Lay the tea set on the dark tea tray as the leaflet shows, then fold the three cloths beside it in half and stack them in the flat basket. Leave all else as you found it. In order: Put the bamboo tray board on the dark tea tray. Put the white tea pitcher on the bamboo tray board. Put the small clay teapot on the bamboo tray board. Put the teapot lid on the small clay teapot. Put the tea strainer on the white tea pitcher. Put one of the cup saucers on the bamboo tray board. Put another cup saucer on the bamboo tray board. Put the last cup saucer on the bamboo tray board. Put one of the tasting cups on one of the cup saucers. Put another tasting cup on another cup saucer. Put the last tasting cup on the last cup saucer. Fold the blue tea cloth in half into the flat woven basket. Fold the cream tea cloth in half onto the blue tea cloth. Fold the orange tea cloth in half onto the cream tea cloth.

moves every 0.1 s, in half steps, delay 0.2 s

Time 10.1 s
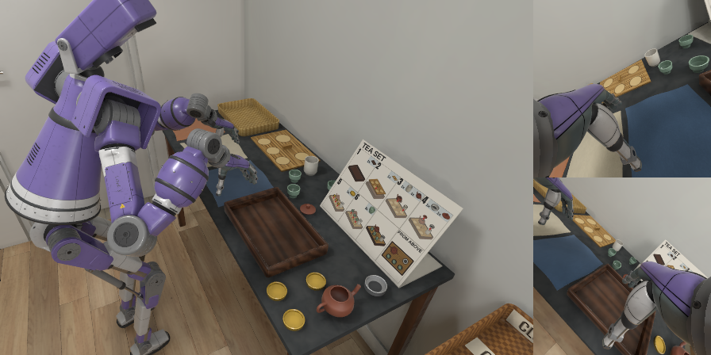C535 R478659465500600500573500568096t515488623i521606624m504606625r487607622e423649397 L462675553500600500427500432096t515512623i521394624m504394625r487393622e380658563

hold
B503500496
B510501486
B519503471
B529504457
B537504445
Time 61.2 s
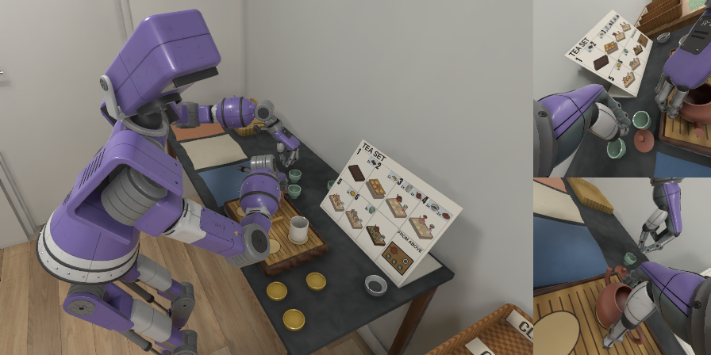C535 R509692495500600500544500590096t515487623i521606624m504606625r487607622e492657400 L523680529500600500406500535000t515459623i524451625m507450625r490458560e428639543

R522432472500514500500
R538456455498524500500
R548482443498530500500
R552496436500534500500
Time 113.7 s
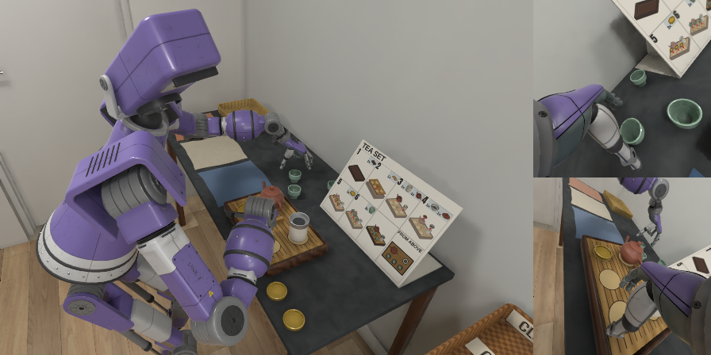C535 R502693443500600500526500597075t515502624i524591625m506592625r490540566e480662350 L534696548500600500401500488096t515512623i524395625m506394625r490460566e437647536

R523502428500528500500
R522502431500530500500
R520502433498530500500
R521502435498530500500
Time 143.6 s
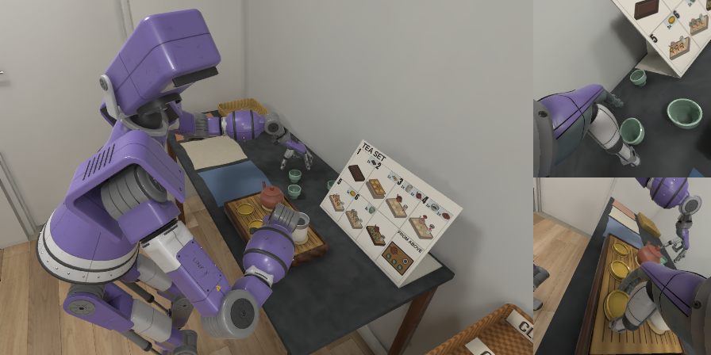C535 R507699444500600500484500599054t515511625i524579626m506580625r490543556e486659353 L534696548500600500401500488091t515505624i524400626m506398625r490460566e437647536

Rt500498500i500503500m500503500 Lt500498500i500499500m500501500
Rt500494500i500509500m500507500r500499502 Lt500499500i500502500m500502500
Rt500493500i500511500m500509500r500499505 Li500503500
Rr500499505
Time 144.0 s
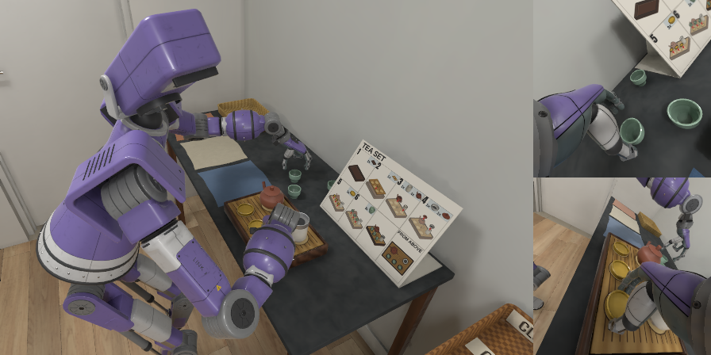C535 R507700443500600499484501599058t515509625i524581626m506582625r490543556e486659353 L534696548500600500401500488075t515497624i524407625m506408625r490460566e437647536

Rr500499505
Ri499501500r500499505
Rr500499504
Rr500499503
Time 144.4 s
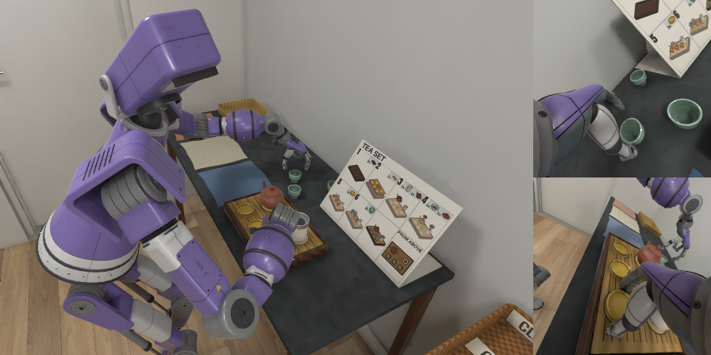C535 R507700443500600499484501599074t515502625i524592626m507591625r490542561e486659353 L534696548500600500401500488072t515497624i524409625m506410625r490460566e437647536

hold
R500496500t500501500
R500484500
R502468500
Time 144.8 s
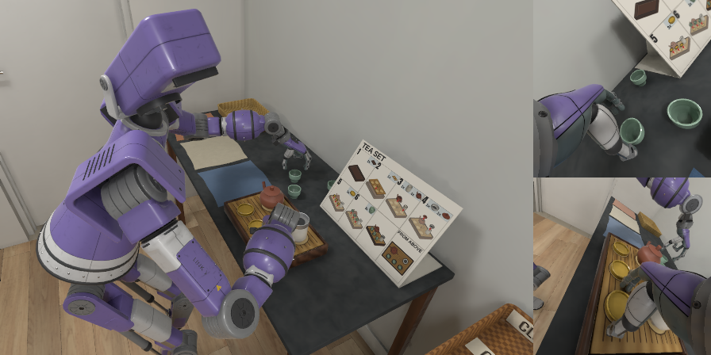C535 R507699443500600499484501599075t515502625i523592626m507591625r490540566e486658353 L534696548500600500401500488072t515497624i524409625m506410625r490460566e437647536

R502450500
R502440491500504500500
R506442474500512502500
R508452459499520502500
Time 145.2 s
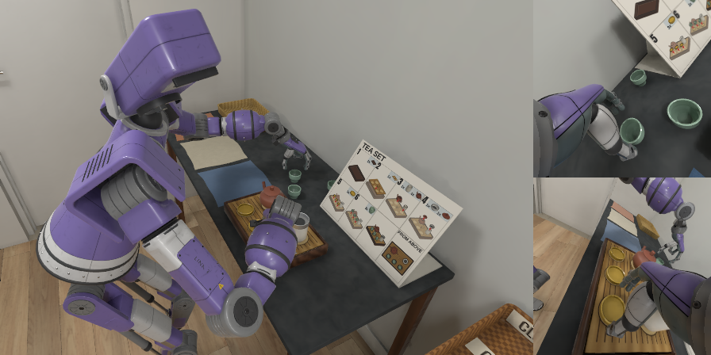C535 R508689443500600500485500599074t515502625i523592626m506591625r490540566e488656352 L534696548500600500401500488072t515497624i524409625m506410625r490460566e437647536

R511468446498526500500 L500502500
R514482439500528500500 L500504500
R515488436500530500500 L500506500
R513488437500530500500 L500506500
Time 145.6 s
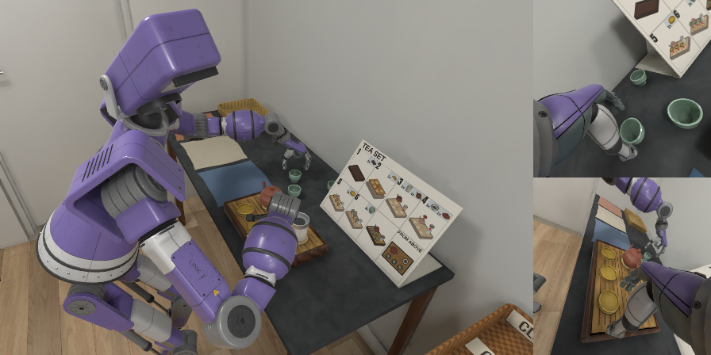C535 R509682433500600499500501600074t515502625i523592626m506591625r490540566e487652345 L534696548500600500401500488072t515497624i524409625m506410625r490460566e437647536

R513488437500528500500 L500508500
R513486437500528500500 L500508500
R515486436500530500500 L502510500
R515488436500530500500 L502510500
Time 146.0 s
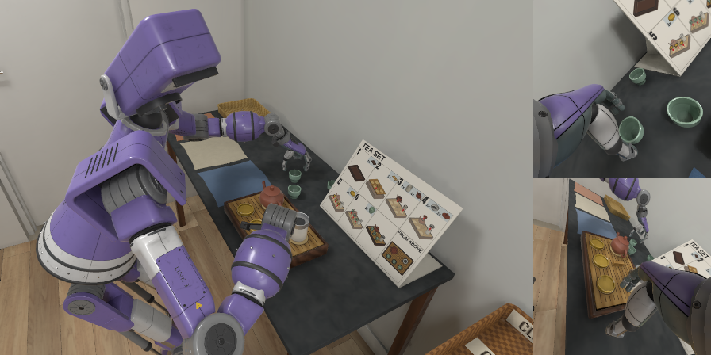C535 R512679418500600500525500597074t515502625i523592626m506591625r490540566e478645328 L534698548500600500401500488072t515497624i524409625m506410625r490460566e437648535

R515488436498530500500 L500508500
R513488437498530500500 L500508500
R515488436500530500500 L500508500
R515486436500528500500 L500508500
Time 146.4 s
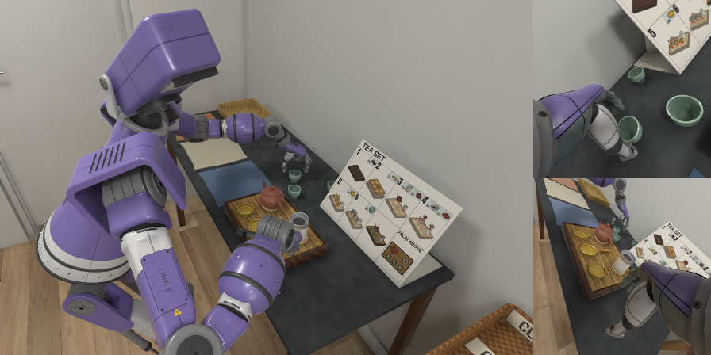C535 R515676404499600499546501589074t515502625i523592626m506591625r490540566e471636317 L534700548500600500401500488072t515497624i524409625m506410625r490460566e437648534

R514488439500528500500 L500508500
R515488436500530500500 L500510500
R515486435500530500500 L500510500
R513486437500528500500 L500508500
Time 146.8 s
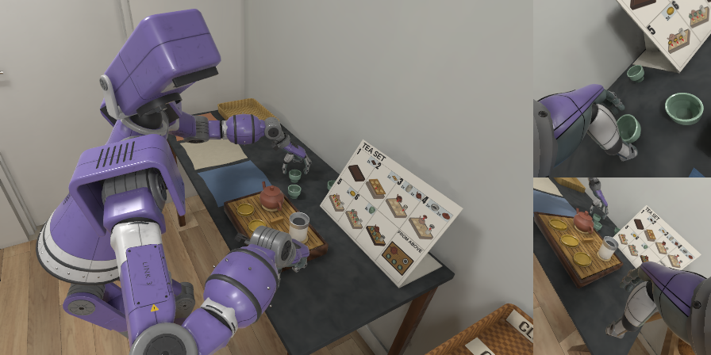C535 R518674392499600500562500578074t515502625i523592626m506591625r490540566e466624310 L534701548500600500401500488072t515497624i524409625m506410625r490460566e437649534

R512488441500528500500 L500508500
R512488448500526500500 L500508500
R511490452500522500500 L502506500
R509492461500518500500 L502504500
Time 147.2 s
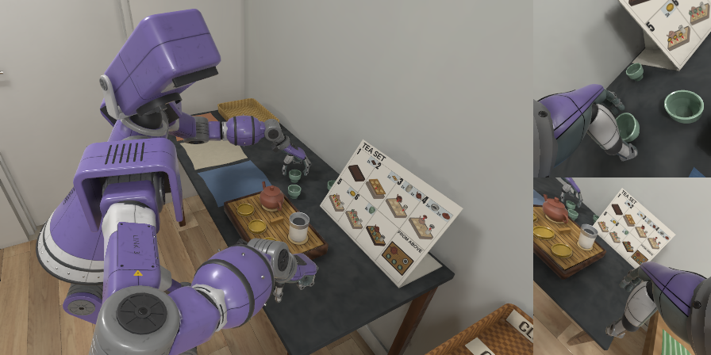C535 R521671379499600500578500563074t515502625i523592626m506591625r490540566e462598306 L534703548500600500401500488072t515497624i524409625m506410625r490460566e437649534

R506496474498512500500 L500504500
R504498484498506500500
R502500491500504500500
hold
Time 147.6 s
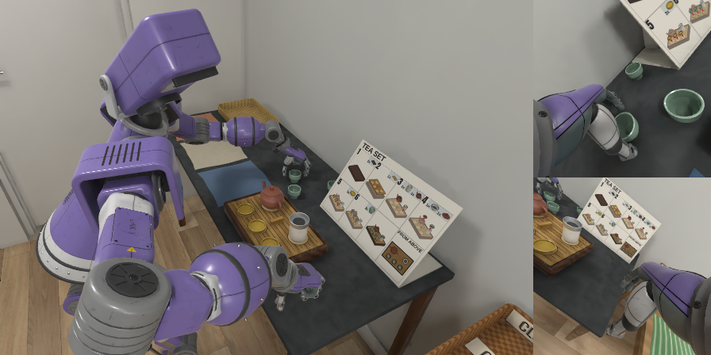C535 R522669372499600500584501554074t515502625i523592626m506591625r490540566e461586307 L534704548500600500401500488072t515497624i524409625m506410625r490460566e438650533

hold
Lt500498500i500501500m500501500
Lt500494500i500505500m500505500
hold
Lt500495500i500505500m500505500
Lt500495500i500505500m500505500
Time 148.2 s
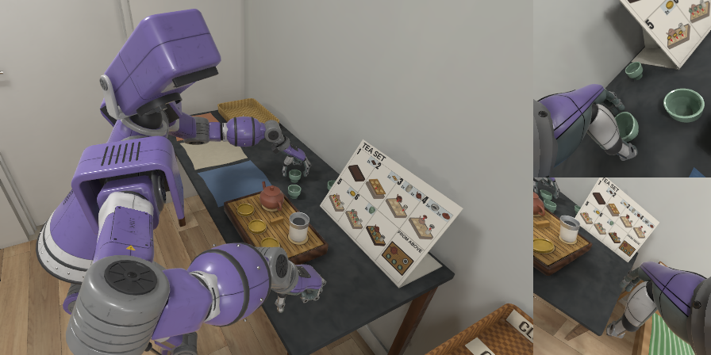C535 R522669371499600500585500553074t515502625i523592626m506591625r490540566e460585307 L534704548500600500401500488069t515495624i524411625m506411625r490460566e438650533

Lt500495500i500505500m500505500
Lt500495500i500505500m500505500
Lt500496500i500505500m500505500
Lt500496500i500505500m500505500
